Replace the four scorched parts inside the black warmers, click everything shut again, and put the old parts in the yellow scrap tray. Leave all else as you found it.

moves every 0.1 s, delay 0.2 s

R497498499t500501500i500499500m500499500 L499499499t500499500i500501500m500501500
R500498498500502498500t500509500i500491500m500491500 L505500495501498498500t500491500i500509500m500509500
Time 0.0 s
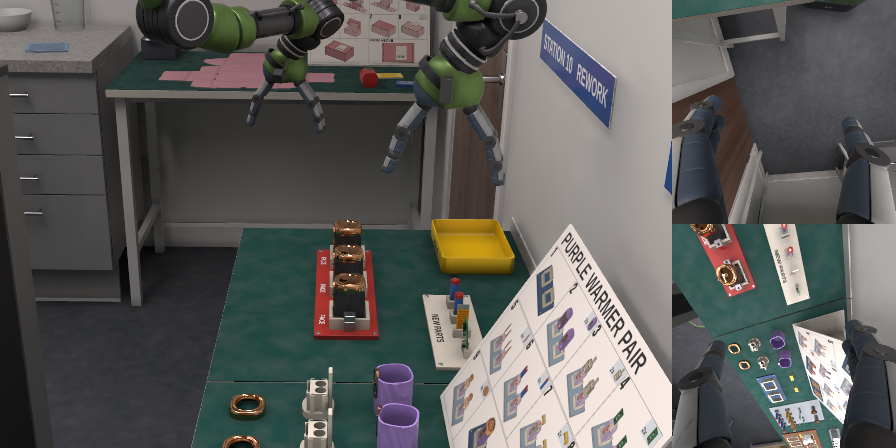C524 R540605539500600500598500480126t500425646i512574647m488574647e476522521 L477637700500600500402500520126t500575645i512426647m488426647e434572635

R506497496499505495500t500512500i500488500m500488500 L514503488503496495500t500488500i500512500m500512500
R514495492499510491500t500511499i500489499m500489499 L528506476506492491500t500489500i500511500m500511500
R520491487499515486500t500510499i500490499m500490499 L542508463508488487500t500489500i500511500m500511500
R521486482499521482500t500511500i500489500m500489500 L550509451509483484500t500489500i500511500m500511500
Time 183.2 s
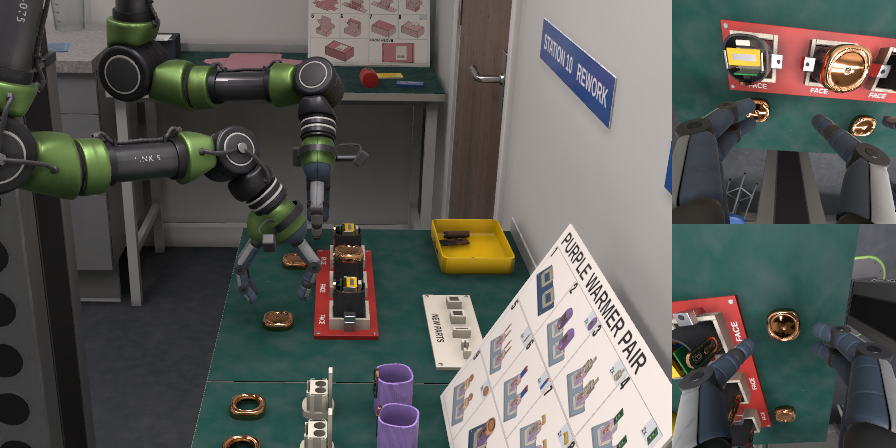C524 R482666567500600500400500499062t500460645i512539647m488539646e395593518 L494655612500600499501499400062t500540645i512461647m488461647e412599650

L485530517
L492526508
L496517503
hold
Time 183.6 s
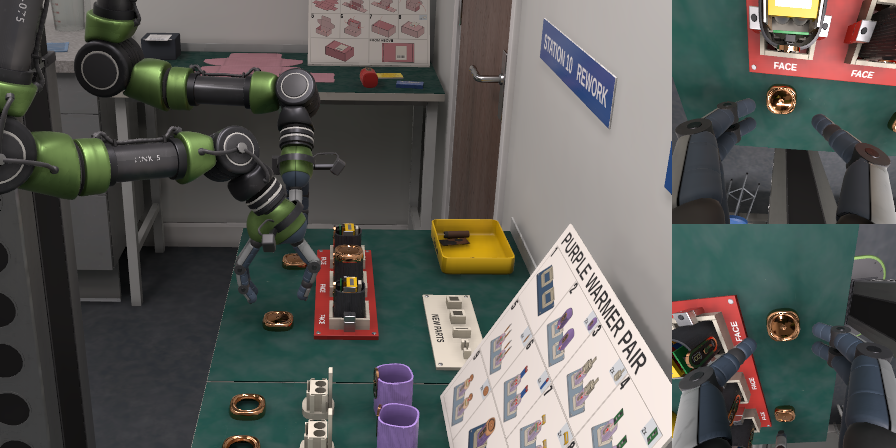C524 R482666567500600500400500499062t500460645i512539647m488539646e395593518 L486664621500600500501500400062t500540645i512461647m488461647e401597650

hold
hold
hold
hold
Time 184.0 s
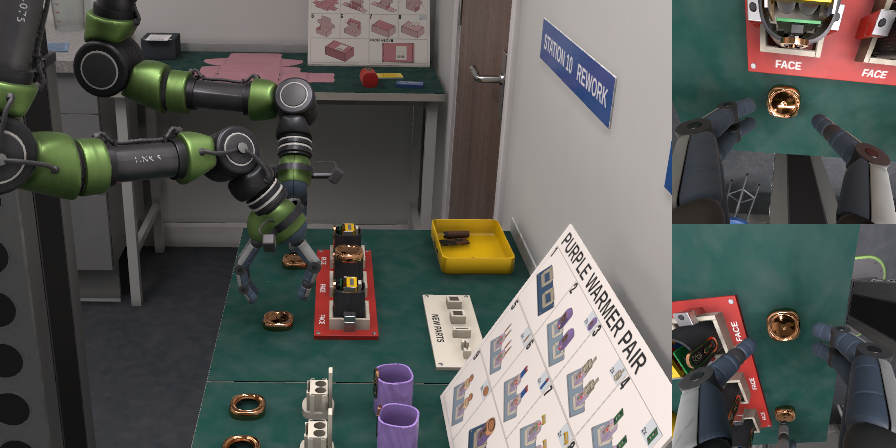C524 R482667567500600500400500499062t500460645i512539647m488539646e395593518 L485667622500600500501500400062t500540645i512461647m488461647e401597650

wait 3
R499507499 L500507500
R499514498 L500515500
R499521498500499501500 L500522500
R500524498 L500525500
R499523499 L500522500
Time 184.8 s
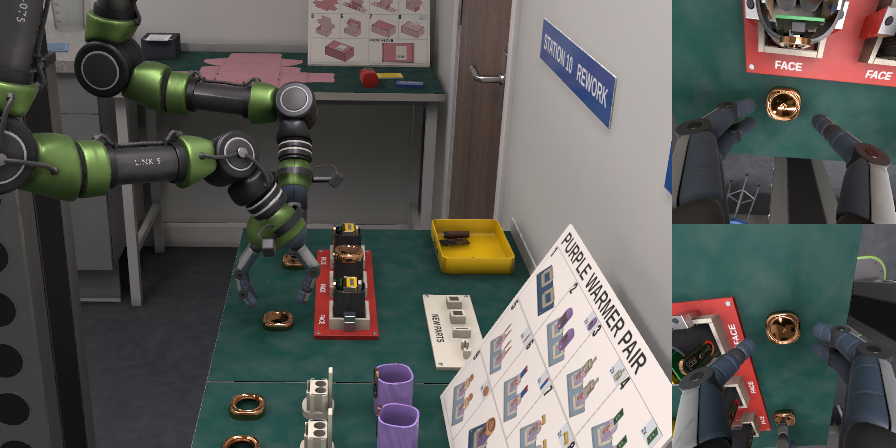C524 R481669566500600500400500499062t500460645i512539647m488539646e395593518 L485670621500600500501500400062t500540645i512461647m488461647e401597650

R499519499 L499518501
L499511501
L499506500
R499502500 L500502500
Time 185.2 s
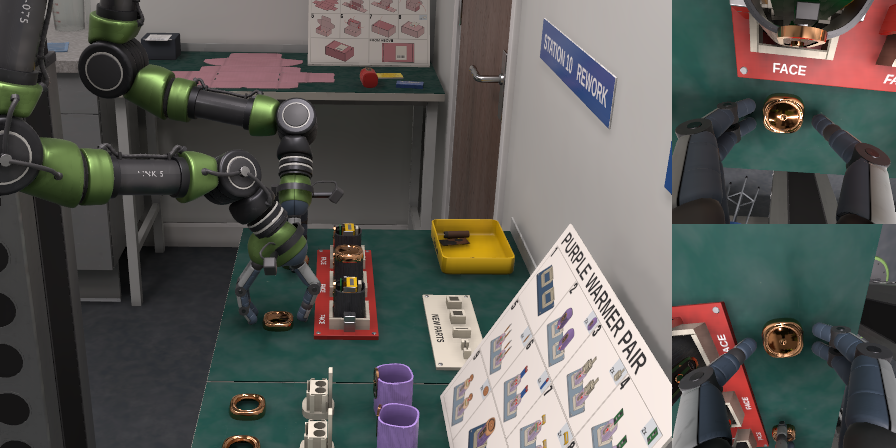C524 R482676566499600500400499498062t500460645i512539647m488539646e396594520 L485676622499600500501500400062t500540645i512461647m488461647e403598650

hold
hold
hold
hold
Lm500499500
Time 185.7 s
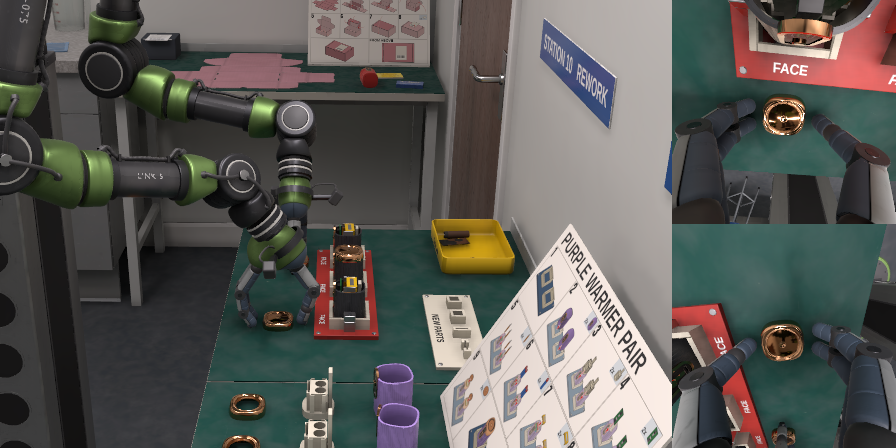C524 R481677566499600500400499499061t500460645i512539647m488539646e396594520 L485677622500600501501501400062t500540645i512461647m488461647e403598650

R501501501
hold
Rt500499500 Lt500500501
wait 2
Rt500508500i500492500m500492500 Lt500492500i500509500m500508500
Rt500512500i500488500m500488500 Lt500488500i500512500m500512500
Rt500512500i500488500m500488500 Lt500488500i500512500m500512500
R499501500500500500500t500502500i500499500m500499500 Lt500489500i500512500m500511500
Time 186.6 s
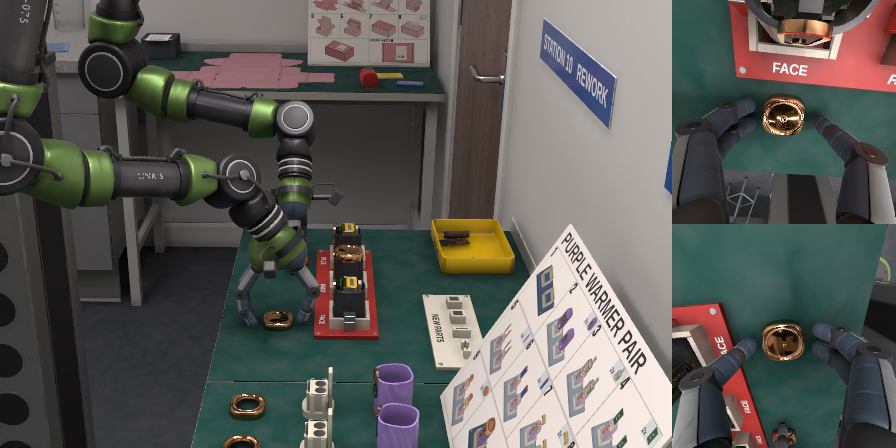C524 R482677566499600500400499499059t500461645i512538647m488538647e396594520 L485677622500600500501500400060t500539646i512461647m488462647e403598650

R499501500t500506499i500497499m500496499 Lt500494498i500503499m500504499
Rt500512497i500492498m500492498 Lt500488496i500506498m500507498
Rt500516495i500489497m500488497 Lt500484495i500510497m500511497
Rt500514496
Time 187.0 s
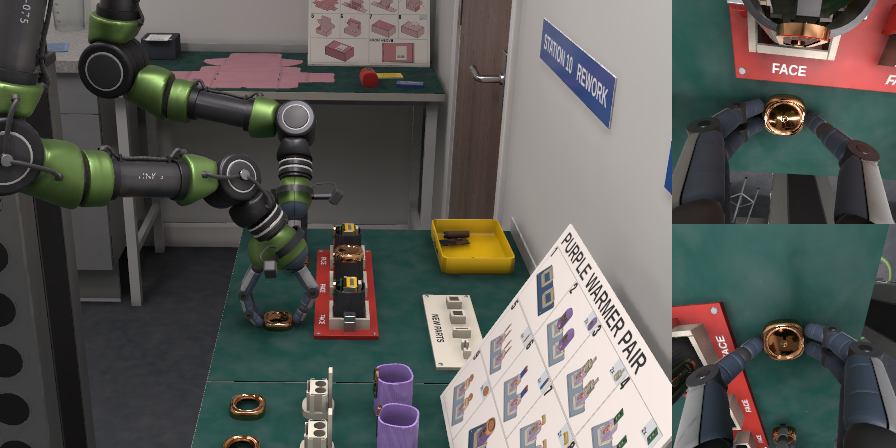C524 R482677566500600500400500499046t500468646i512531647m488531647e396594520 L485677621500600500501500400045t500532646i512470647m488470647e403598650

Rt500515496i500488497m500487497 Lt500484496i500512498m500512497
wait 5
R500496500 L499497500
R500488500 L499489500
R500474500 L499476500
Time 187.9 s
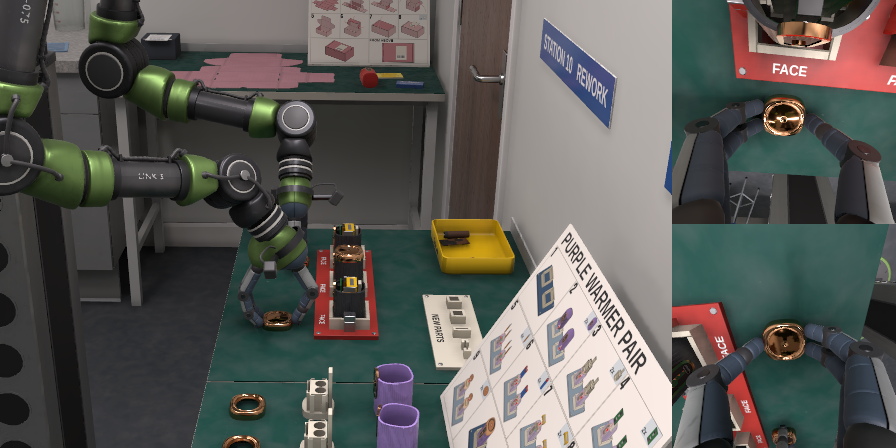C524 R482677566499600500400499499043t500470645i512530646m488530646e396594520 L485677622500600500501500400043t500530645i512470646m488470646e403598650

R499460500 L500462500
R500449500 L500451500
R501442501 L501443500
R509442503 L507443500
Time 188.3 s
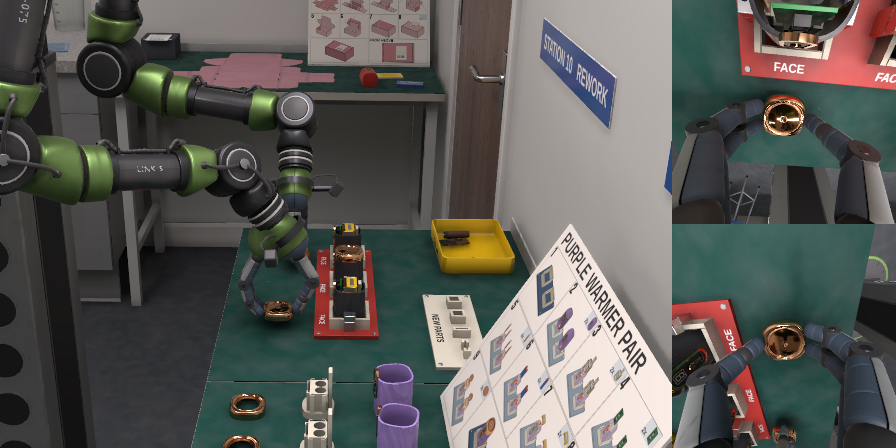C524 R482669566499600500400499499043t500470645i512530646m488530646e394593519 L486669622500600500501500400043t500530645i512470647m488470646e401597650

R522447506 L519447501
R537459510 L531458501
R549474513 L539472501
R554487515 L539485500
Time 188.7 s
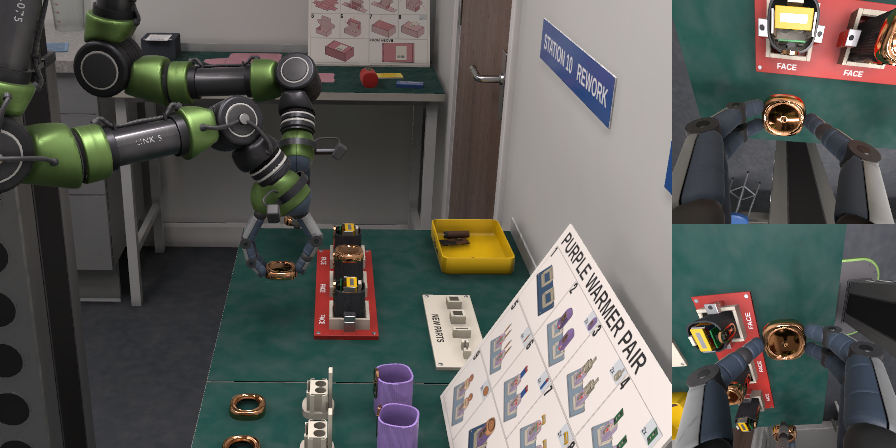C524 R484653567500600500400500499043t500470645i512530646m488530646e395594519 L488654621500600500501500400043t500530645i512470647m488470646e402597650

R552494514 L532493500
R545497512 L522497500
R534498509
R523499506 L504499500
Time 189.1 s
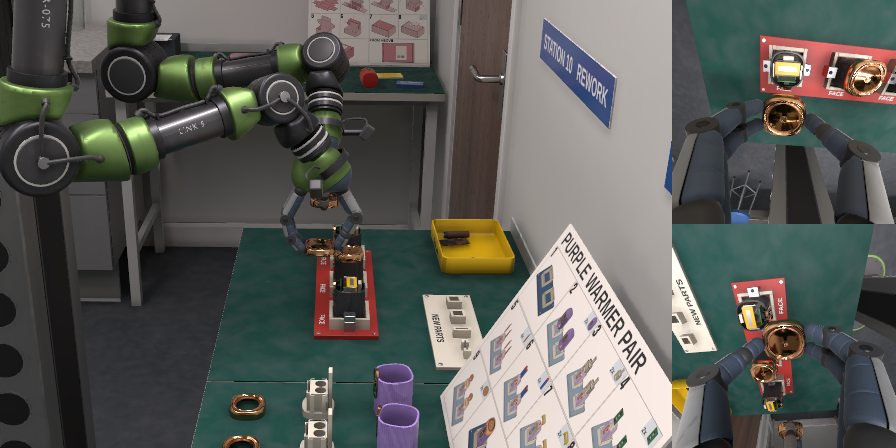C524 R500647571499600500400499498043t500470645i512530646m488530646e407598529 L500647622500600500501500400043t500530645i512470647m488470646e414599648

hold
hold
hold
hold
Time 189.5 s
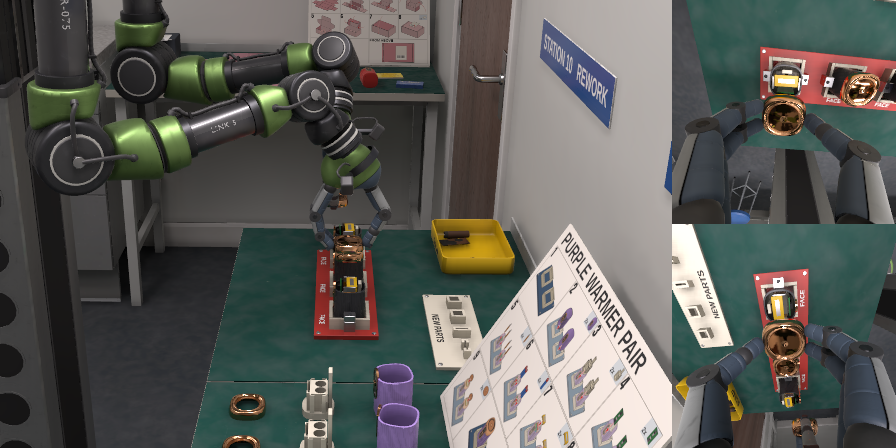C524 R509646573499600500400499498043t500470645i512530646m488530646e416599534 L502647622499600500501500400043t500530645i512470647m488470646e417599648

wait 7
R499499500
hold
hold
R499508494 L505508499
R499517488 L511517499500500499500
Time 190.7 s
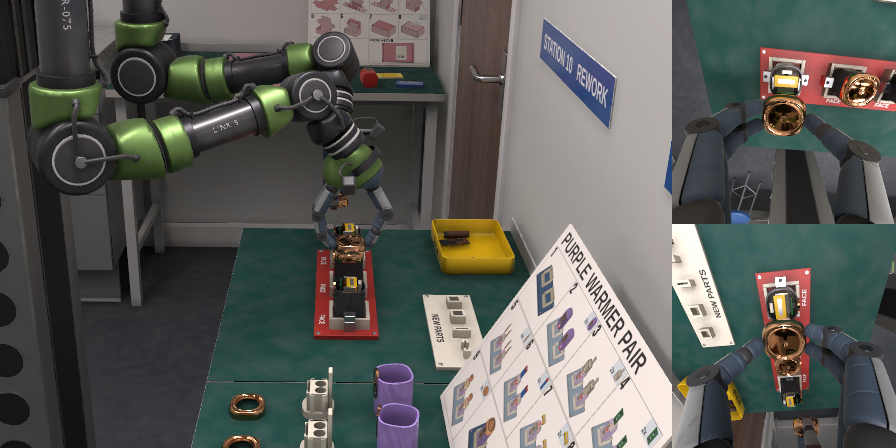C524 R510646573499600500400499498043t500470645i512530646m488530646e416599534 L503647622500600500501500400043t500530645i512470647m488470646e417599648

R499526482500500499500 L516526499
R499530480 L517529500500499499500
R499529484 L512528500
R499525490 L507523500
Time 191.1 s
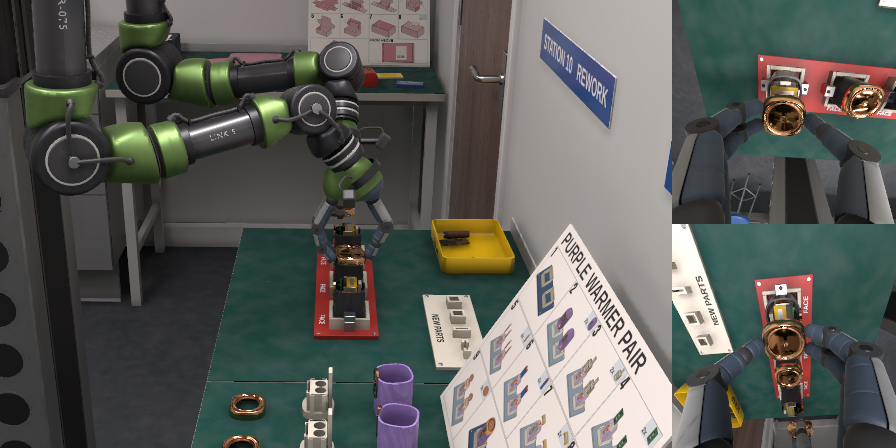C524 R510652570500600500400500498043t500470645i512530646m488530646e414599534 L506652621500600500501500400043t500530645i512470647m488470646e420599648

R499516496 L502516500
hold
R499503500
hold
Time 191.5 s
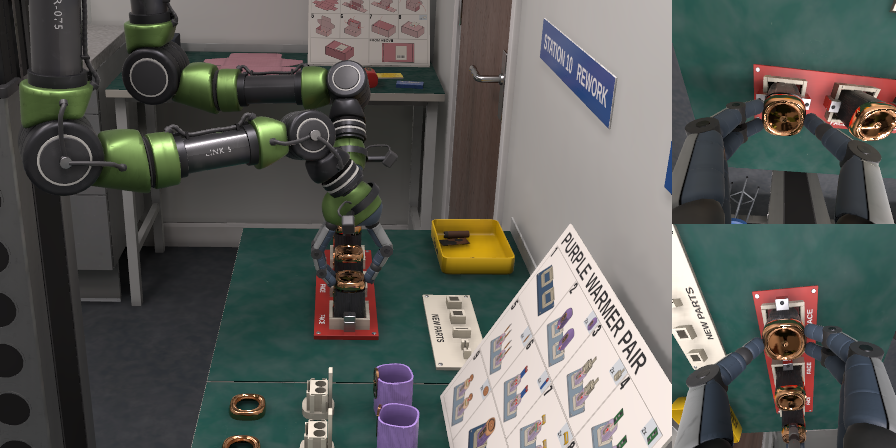C524 R510659567500600500400500498043t500470645i512530646m488530646e413599533 L509659621500600500502500400043t500530645i512470647m488470646e422599647

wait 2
R499501500t500524493i500480495m500480495 L499501500t500476492i500520494m500520495
R499503500t500535485i500471490m500470490 L499502500t500464484i500529489m500529490
R499505500t500536484i500470490m500470489 L499505500i500530489m500530489
R499508500m500469489 L499508500t500464484m500530489
R499511500 L499510500
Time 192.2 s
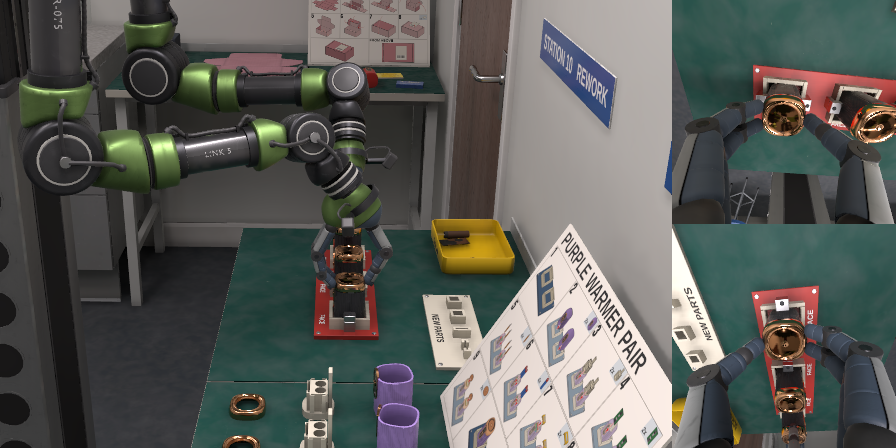C524 R510660567500600500400500498042t500471644i512529646m488530646e413599533 L509660621501600500502500400042t500529645i512470646m488471646e422599647

R499512500 L499512500
R499512499
Rm500470490
hold
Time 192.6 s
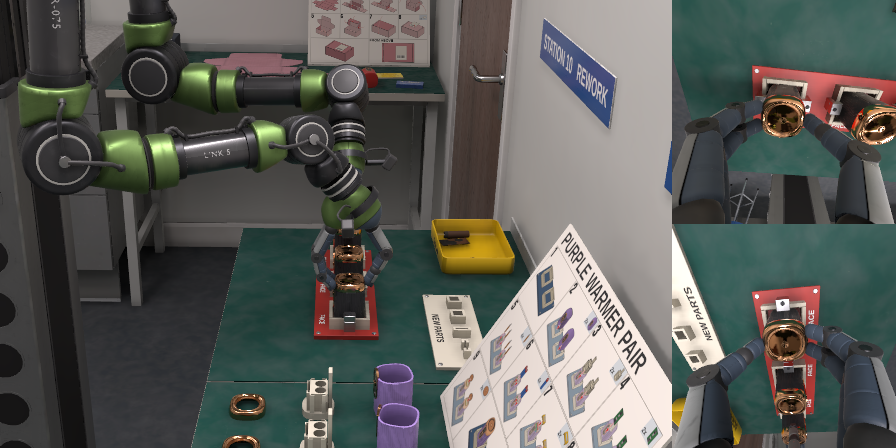C524 R510660567501600500400501498041t500471644i512530646m488530646e413599533 L509661621501600500502500400041t500529644i512470646m488470646e423599647

hold
R498508500t500519494i500484496m500484496 L499507501t500481494i500516497m500516497
R498505500t500499500i500499500m500499500 L499505501t500500501i500501500m500501500
R498503500t500499500i500501500m500501500 L499503501t500501500i500499500m500499500
R499501500t500498500i500503500m500503500 L499501500t500502500i500498500m500498500
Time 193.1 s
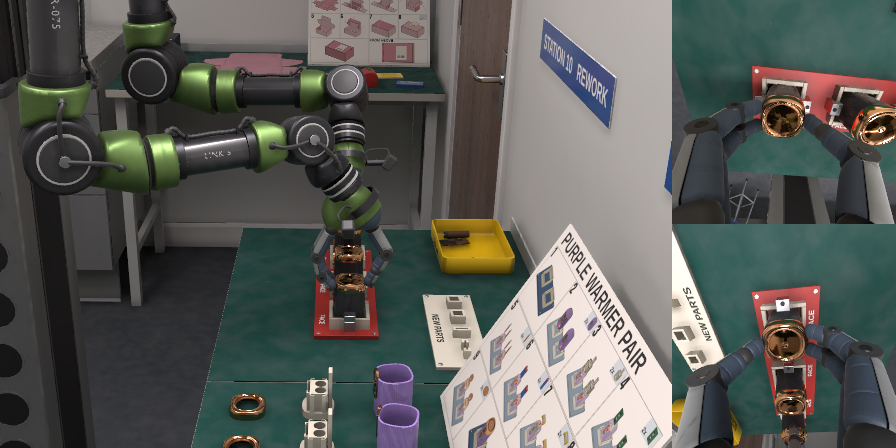C524 R510661567501600500400501498042t500470644i512530646m488530646e413599534 L509661621501600500502500400042t500529644i512469646m488470646e423599647

Rt500498500i500504500m500504500 Lt500503499i500497500m500497500
R499496499t500493501i500507501m500507501 L499496500t500507500i500493500m500493500
R498489499t500493501i500507501m500507501 L498489500t500508501
R497481499m500505501 L497480501
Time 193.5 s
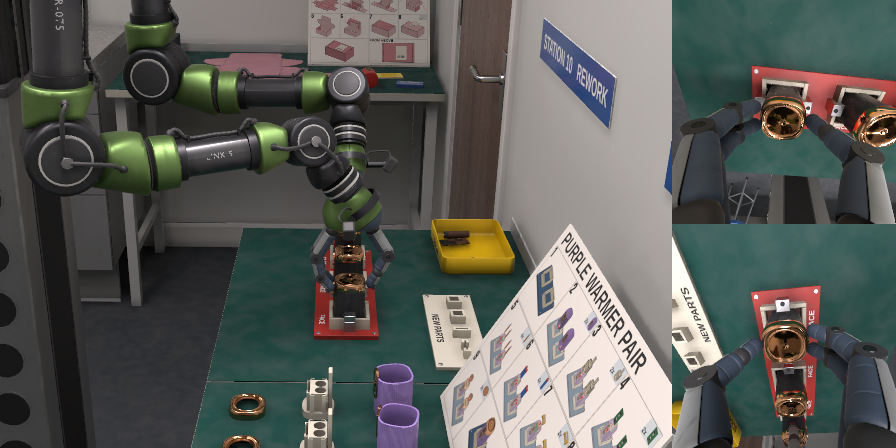C524 R510661567500600500400500498049t500467644i512533646m488533646e413599533 L509661621500600500502500400049t500533644i512466646m488467646e423600647

R490471497i500502500m500502500 L490471502m500498501
R481464495 L482464505
R471460492 L471460508
R464459490t500499500 L465459510
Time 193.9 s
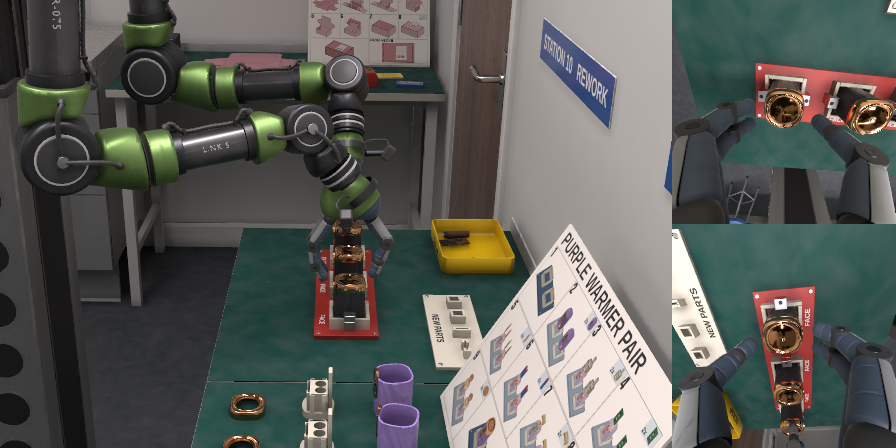C524 R509655566500600500400500499061t500461645i512539647m488539647e412599533 L508655622501600500502500400062t500540645i512461646m488461646e422599647

R463463489 L464463509
R467468490 L467468508
R474475492 L474476507i500500501
R481482495 L481482506
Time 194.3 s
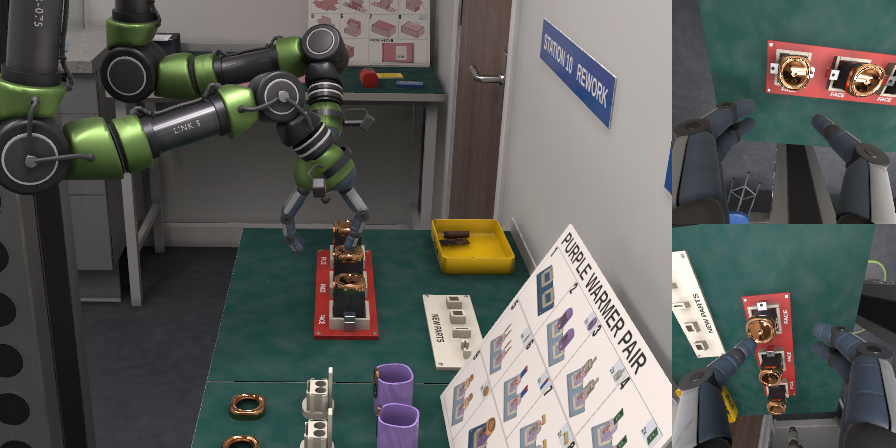C524 R498642563501600500400501498062t500460645i512539647m488539647e403597529 L497643625501600500502500400062t500540645i512461646m488461647e413599648

R488489497 L489489504
hold
L497498500
hold
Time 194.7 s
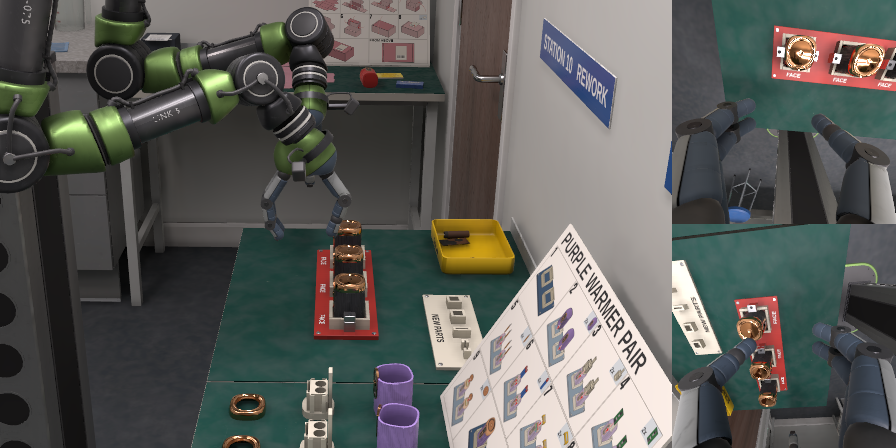C524 R492637561500600500400500498062t500460645i512539647m488539647e397595526 L492637626501600500502500400062t500540645i512461647m488461647e407598648

hold
hold
hold
hold
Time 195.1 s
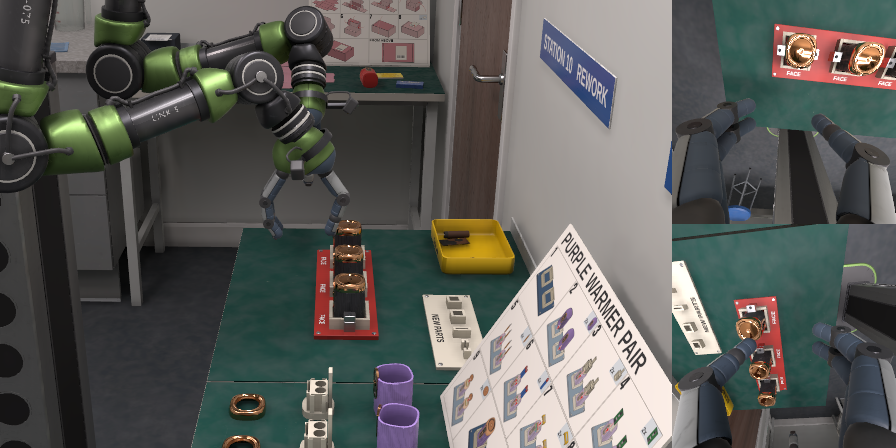C524 R492637561500600500400500498062t500460645i512539647m488539647e397595526 L491637626501600500502500400062t500540645i512461647m488461647e406598648

hold
hold
hold
hold
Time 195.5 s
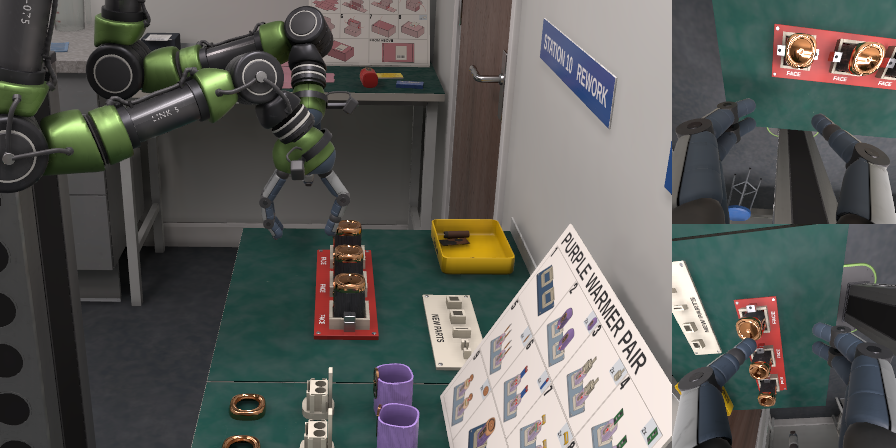C524 R492637561500600500400500498062t500460645i512539647m488539647e397595526 L491637626501600500502500400062t500540645i512461647m488461647e406598648

done
